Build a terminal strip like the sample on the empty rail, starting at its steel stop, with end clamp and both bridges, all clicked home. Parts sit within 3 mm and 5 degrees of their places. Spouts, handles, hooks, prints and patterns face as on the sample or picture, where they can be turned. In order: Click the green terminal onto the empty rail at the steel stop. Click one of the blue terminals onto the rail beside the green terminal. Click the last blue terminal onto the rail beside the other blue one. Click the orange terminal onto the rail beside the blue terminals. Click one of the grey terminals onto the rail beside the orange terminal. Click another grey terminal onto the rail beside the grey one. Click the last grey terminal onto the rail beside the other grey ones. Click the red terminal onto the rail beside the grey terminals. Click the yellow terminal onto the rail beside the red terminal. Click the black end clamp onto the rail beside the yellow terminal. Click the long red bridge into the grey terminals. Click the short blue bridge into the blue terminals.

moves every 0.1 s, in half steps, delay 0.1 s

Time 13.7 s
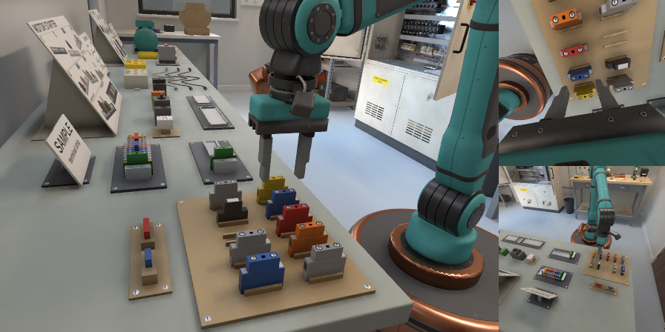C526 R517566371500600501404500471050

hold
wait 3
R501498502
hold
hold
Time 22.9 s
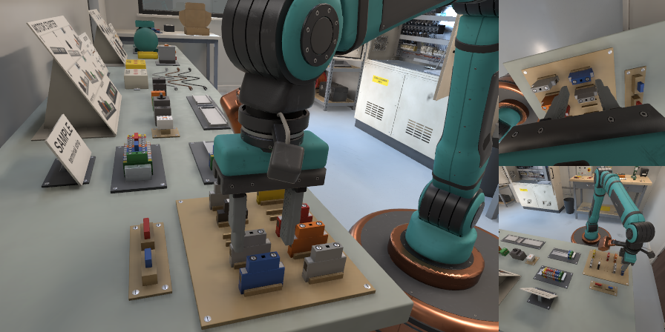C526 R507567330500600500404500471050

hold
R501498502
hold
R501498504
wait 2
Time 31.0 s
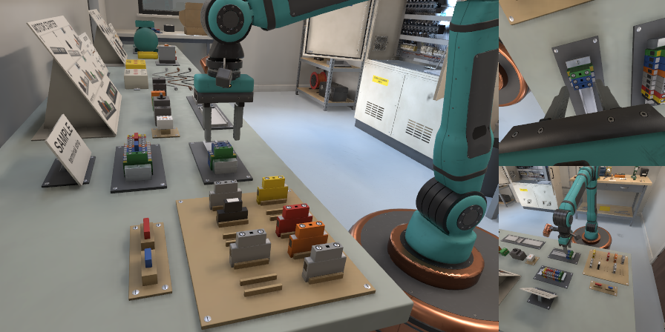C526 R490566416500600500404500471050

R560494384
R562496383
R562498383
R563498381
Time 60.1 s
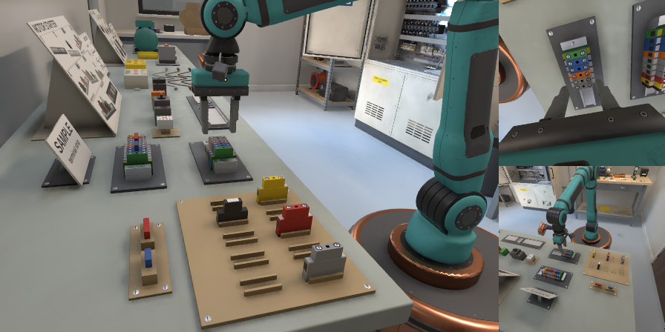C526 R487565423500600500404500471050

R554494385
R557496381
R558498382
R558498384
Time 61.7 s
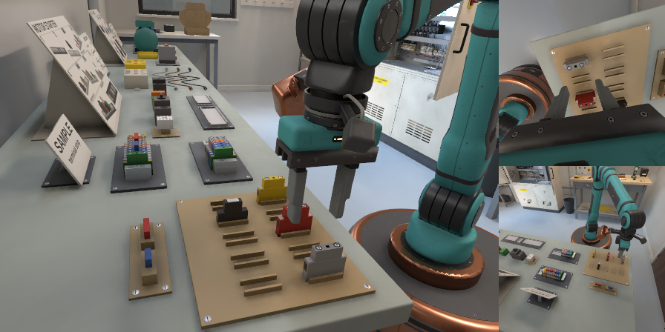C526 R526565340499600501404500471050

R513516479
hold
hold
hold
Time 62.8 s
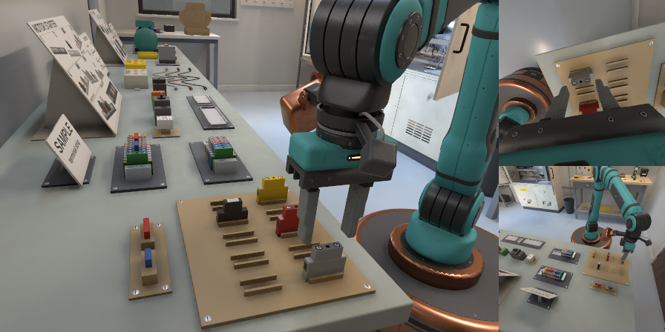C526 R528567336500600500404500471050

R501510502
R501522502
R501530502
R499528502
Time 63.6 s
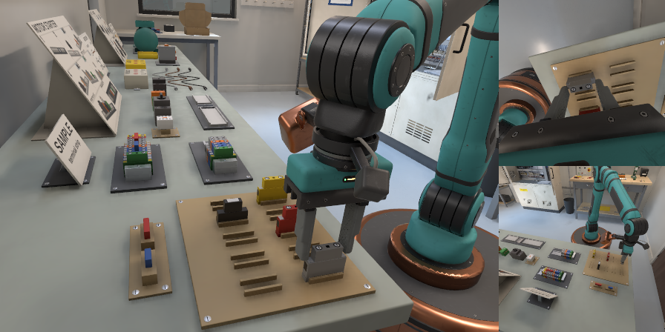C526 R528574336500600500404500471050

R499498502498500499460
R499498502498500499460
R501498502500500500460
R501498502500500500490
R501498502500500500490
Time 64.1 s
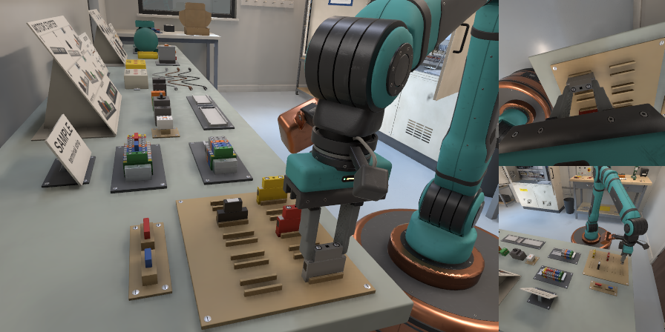C526 R528574336500600500404500471037

R501498502500500500490
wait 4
R499480502
R499458504
R495424515
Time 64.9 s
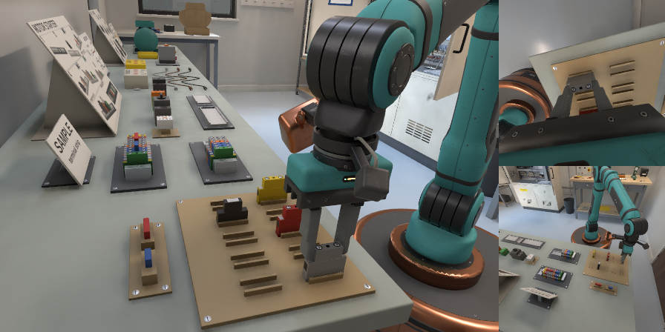C526 R528573336500600500404500471037

R488404532
R472414565
R458444596
R447474618
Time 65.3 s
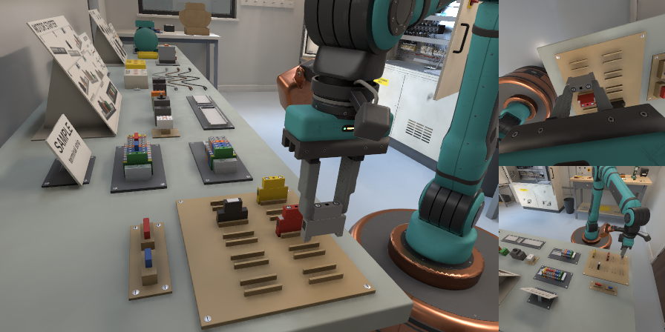C526 R525559341500600500404500471037

R445488625
R444496627
R444498627
R444498627
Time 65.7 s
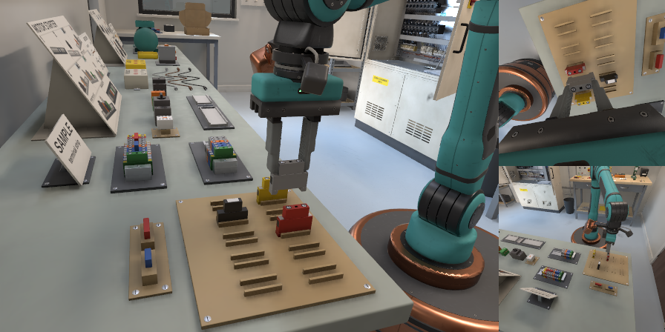C526 R515556362500600499404500471037

R444498627
R444498627
R444500627
R444500627
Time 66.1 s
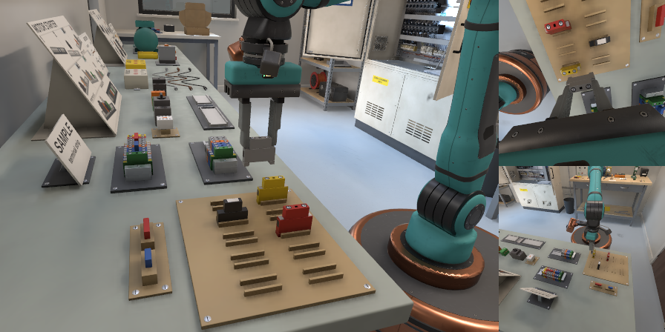C526 R505556385500600499404500471037

R444500627
R444498625
R444498625
R445500623
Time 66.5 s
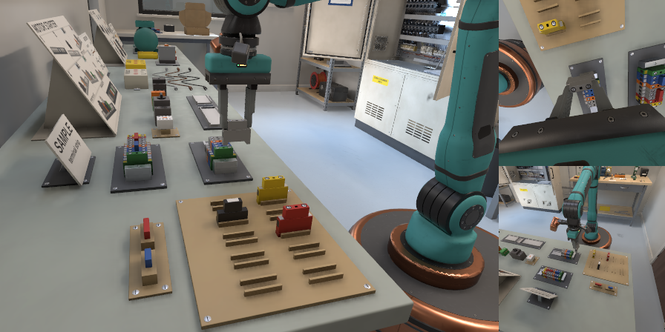C526 R495556408500600499404500471037

R449504618
R461512591
R475518559
R489514528
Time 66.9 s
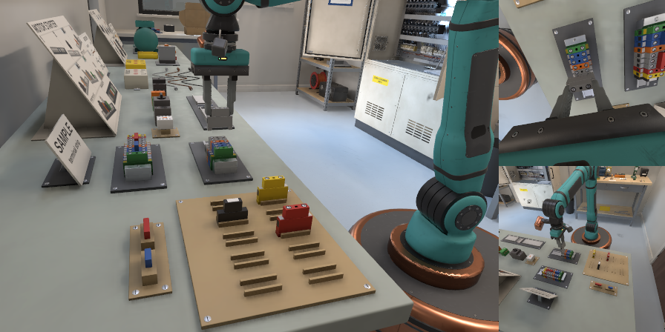C526 R485557428500600499404500471037

hold
hold
hold
hold
hold
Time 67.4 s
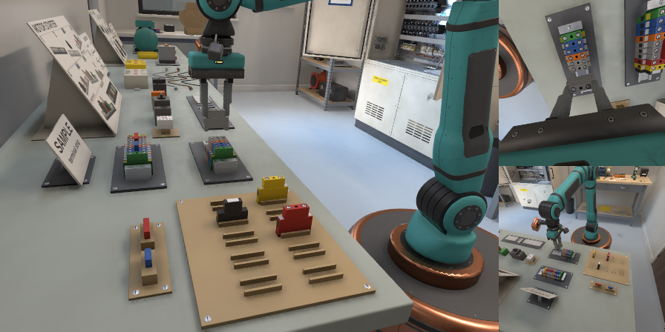C526 R484559432500600500404500471037

R503498497
hold
R503498497
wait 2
R502512499
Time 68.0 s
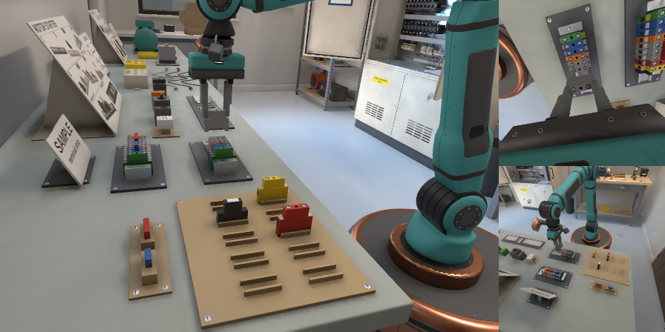C526 R484559432500600500404500471037

R502528499
R503546497
R503556497
R503552497
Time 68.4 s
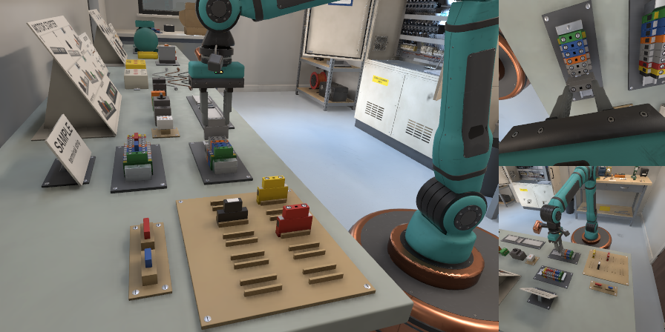C526 R484565431500600500404500471037

R502542499
R502532499
R502530499
R502526499
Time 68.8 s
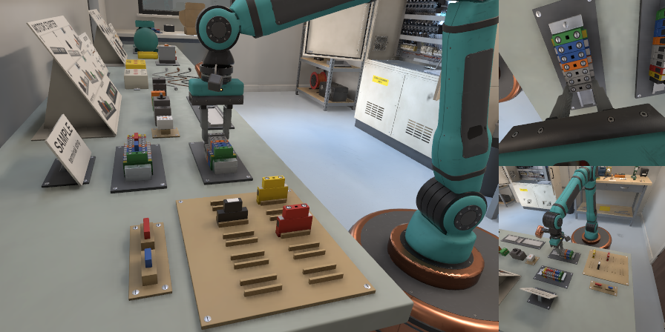C526 R484573431500600500404500471037

R502528501
R502530501
hold
R502520501
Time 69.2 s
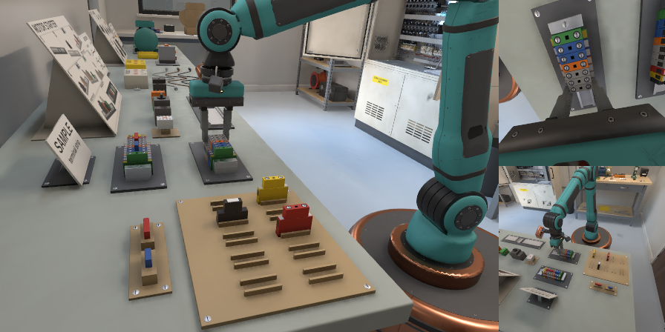C526 R484574431499600499404499471037

R502508501
R502500501
R502494501
R502492501
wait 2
R502494499501500498513
hold
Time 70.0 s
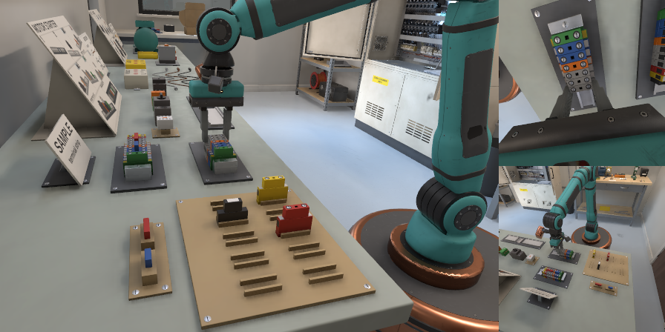C526 R484574431500600500404499471037

R502482499
R505466497
R513450477
R527446454
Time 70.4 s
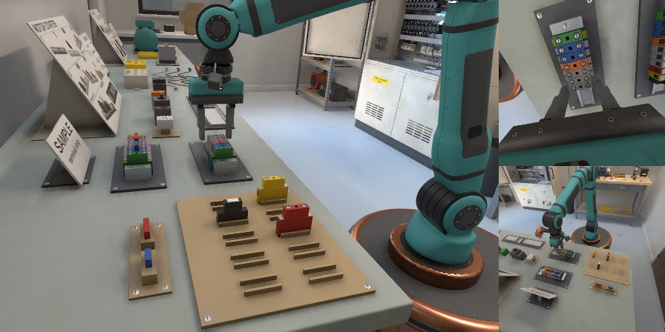C526 R484571431501600500404500471050

R543462421
R554480399
R560494385
R561498381
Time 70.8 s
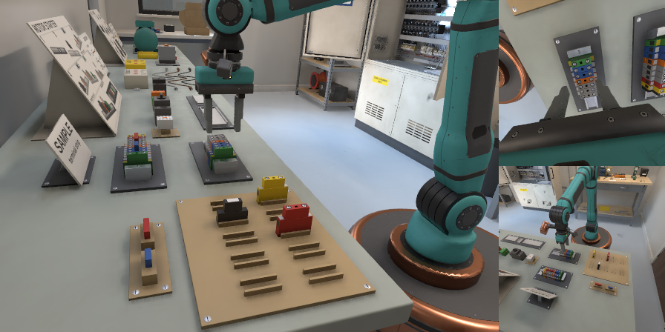C526 R490564419500600500404500471050

R562498379
R561498381
R563498381
R563498381
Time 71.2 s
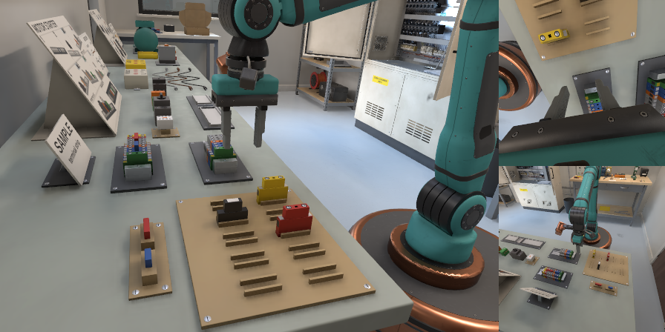C526 R501564397500600500404500471050

R563498381
R563498381
R560500384
R556504391
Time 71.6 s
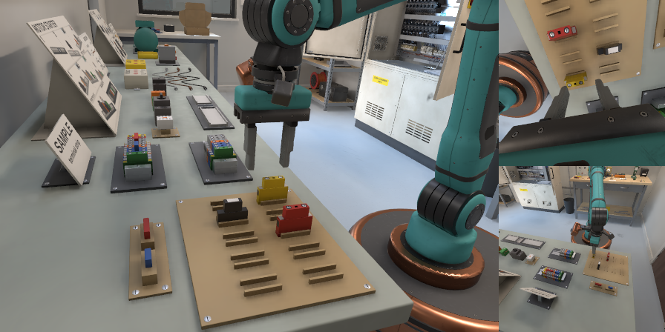C526 R512564376500600501404500471050

R544512417
R529520446
R514516475
hold
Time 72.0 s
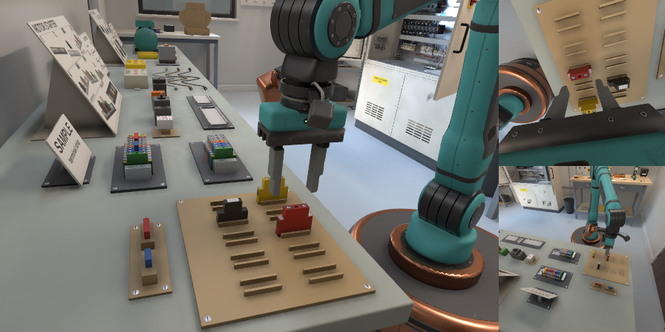C526 R520566360500600501404500471050

hold
hold
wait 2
R501498504
hold
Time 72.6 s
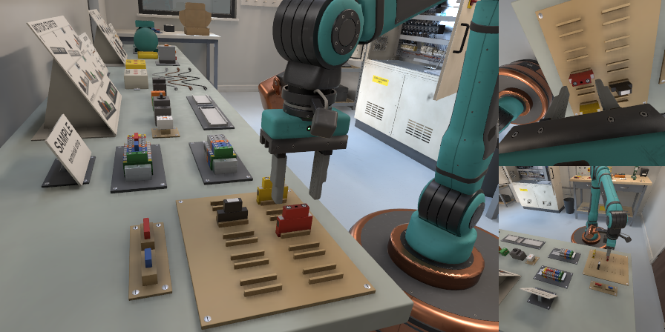C526 R521568358500600500404500471050

R501498504
hold
hold
R499510502
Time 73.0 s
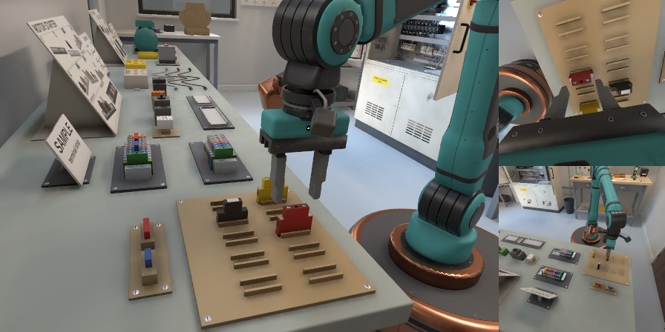C526 R521568359500600500404500471050

R501522502
R501530502
R502528501
R500518500
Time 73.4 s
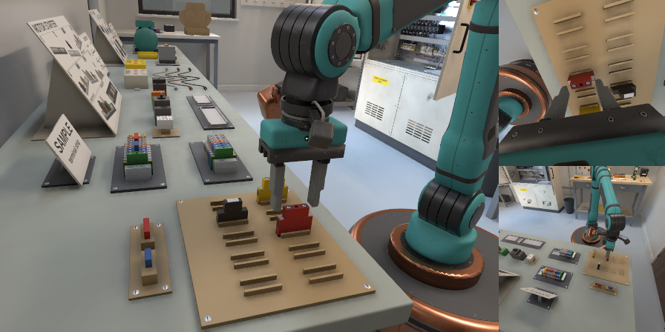C526 R521572359501600500404501471050

hold
R501502502
R501498502500500500460
R501498502500500500460
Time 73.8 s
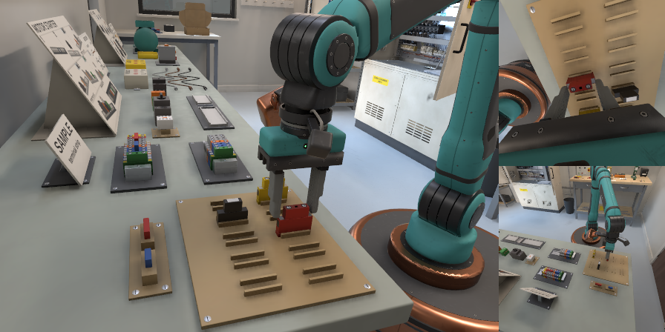C526 R521574359500600500404500471050

R502498501500500500460
R502498501500500500490
R502498501500500500490
R501498502499500502490
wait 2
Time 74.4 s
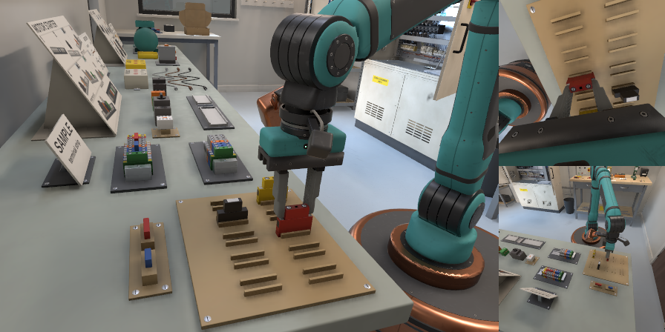C526 R521574359500600500404500471037

hold
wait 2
R500484500
R499464502
R497430510
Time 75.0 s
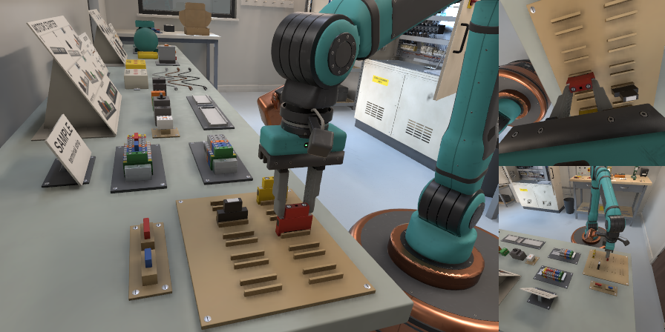C526 R521573359500600500404500471037

R490408524
R477414554
R461438580
R449468604
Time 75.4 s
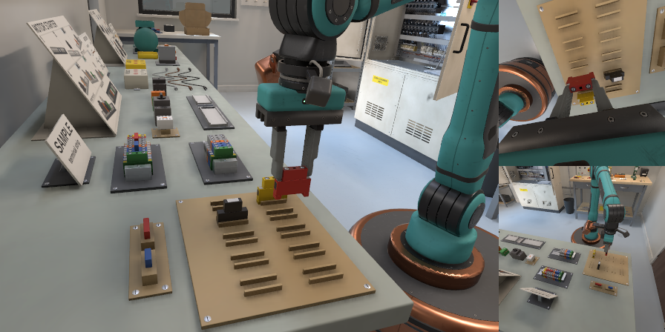C526 R518559365500600500404500471037

R444484613
R445494617
R445498617502500501500
R445498617
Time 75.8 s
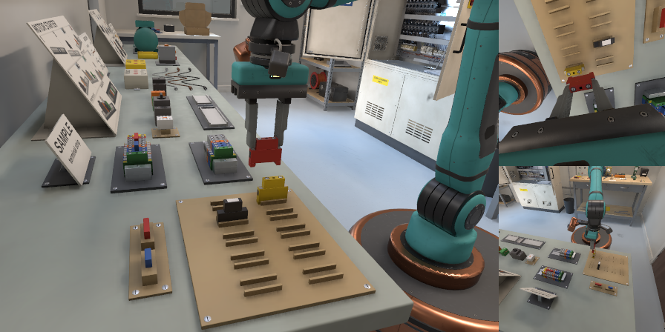C526 R508556384500600499404500471037

R445500617
R445498617
R445498617
R443498614
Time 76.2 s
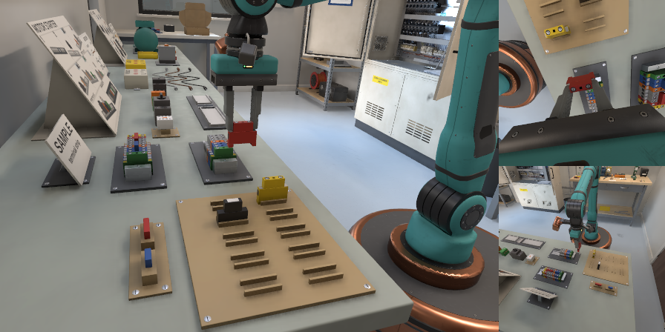C526 R498556405500600499404500470037

R443500614
R446502613
R450504606
R462512580
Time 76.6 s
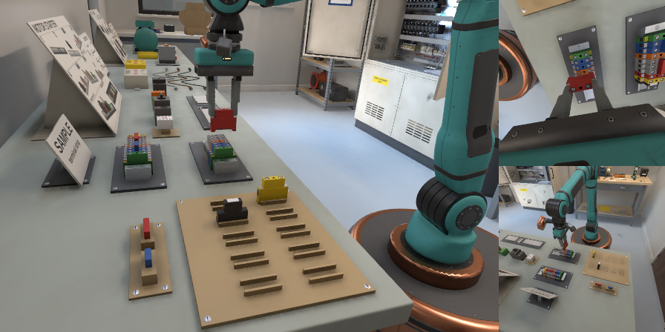C526 R487556426500600499404500471037

R478518550
R491514522
R498506508
hold
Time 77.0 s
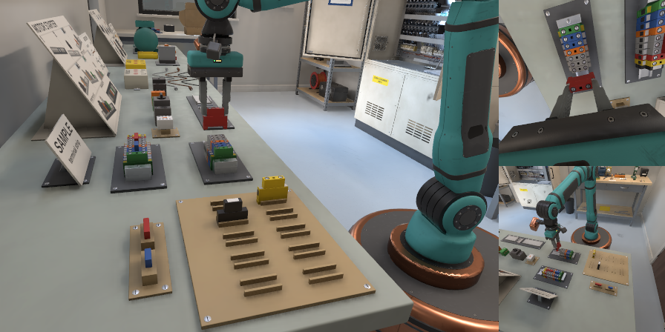C526 R483559435500600500404500471037

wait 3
R503498497
hold
R503496497
hold
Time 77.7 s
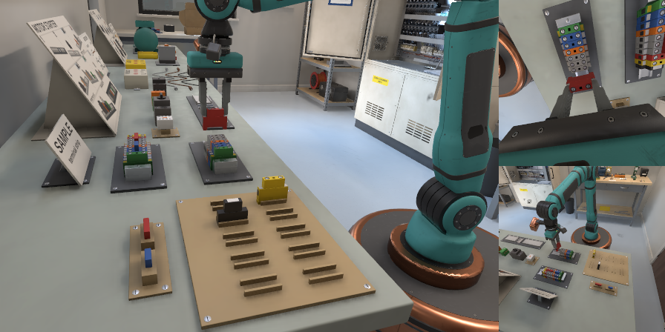C526 R483559435500600500404500471037

hold
R502498499
hold
R502506499
R502518499
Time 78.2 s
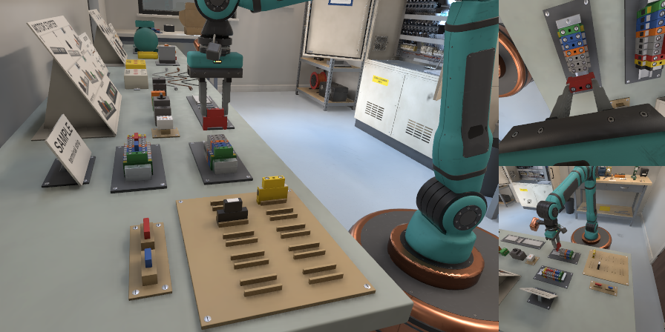C526 R483559434500600500404500471037

R502536499
R503552497
R503554497
R505548497
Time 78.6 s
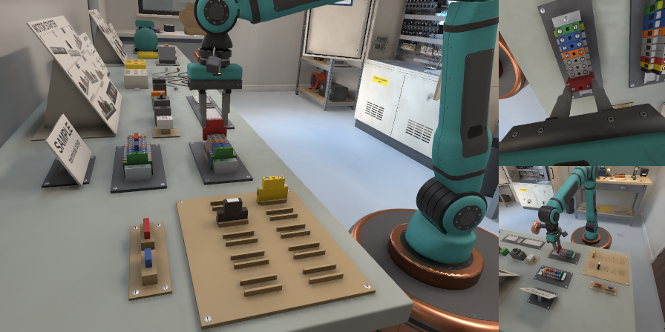C526 R483567434500600500404500471037

R503536499
R504530501
R502528501
R502526501
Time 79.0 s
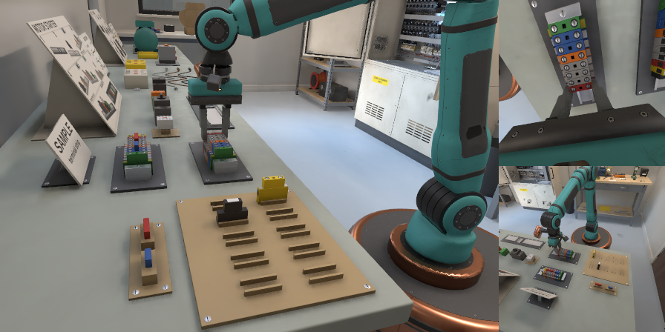C526 R483574434500600500404500471037

R503528499
R503530499
R503524499
R503514499
R502504501
R502496501
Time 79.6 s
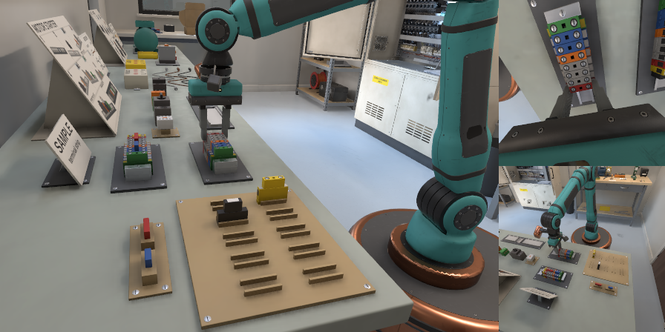C526 R483574434500600500404500471037

R502492501
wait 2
R503494499501500498513
hold
R503484499
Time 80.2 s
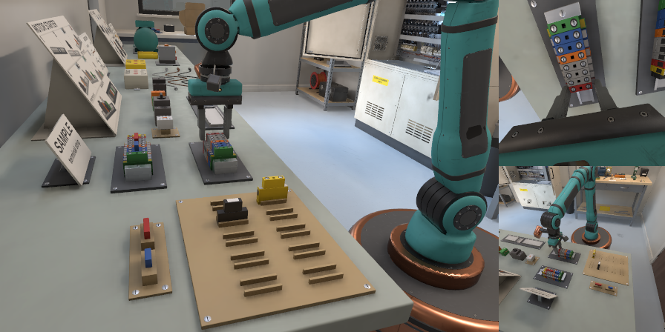C526 R483573434500600500404500471050

R505472497
R511454485
R523444467
R538456438
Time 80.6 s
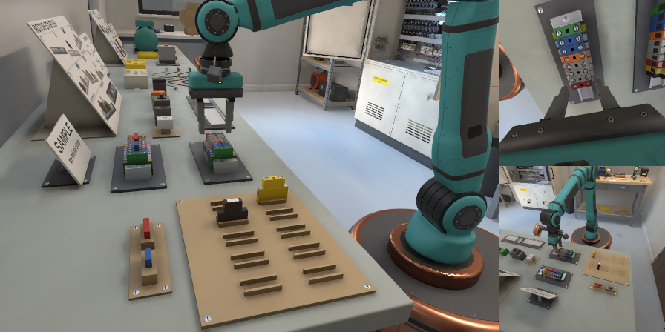C526 R484568432501600500404500471050

R551476415
R560494399
R564498394
R566498395
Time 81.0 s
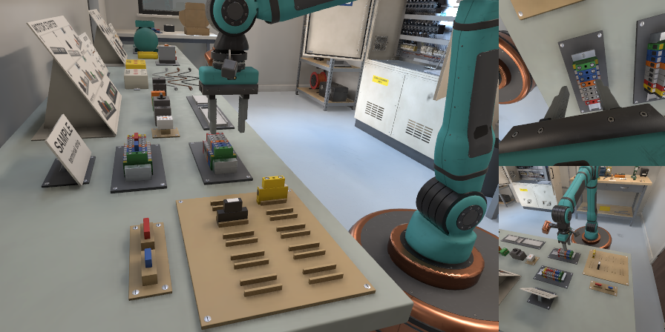C526 R493564417500600500404500471050

R564498394
R563498396
R563498396
R562500400
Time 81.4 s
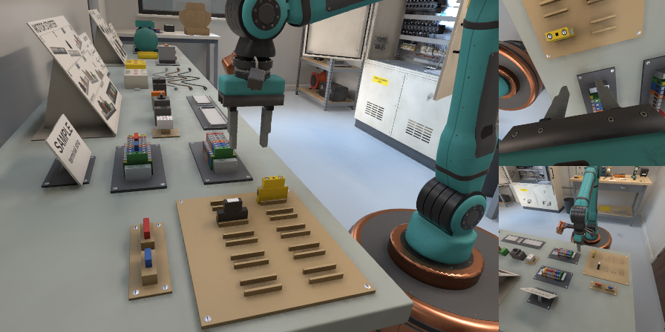C526 R504564398500600500404500471050

R556504406
R542512431
R525520458
R512516481
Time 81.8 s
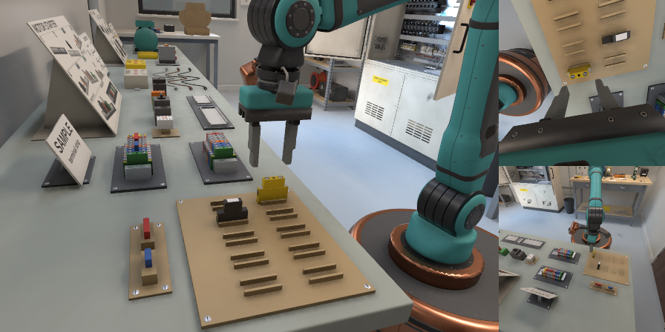C526 R513566383500600501404500471050

hold
hold
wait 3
R501498503
R501498504
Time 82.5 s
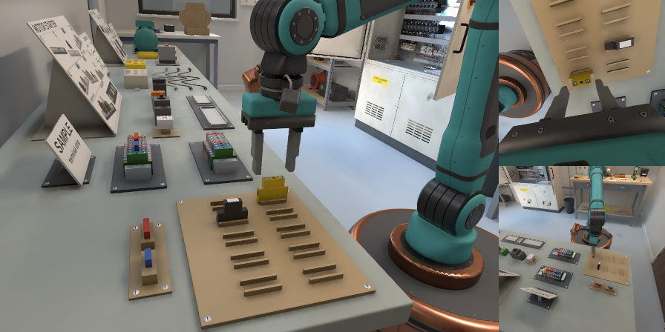C526 R514568381501600500404501471050

hold
hold
hold
R502510501
R502522501
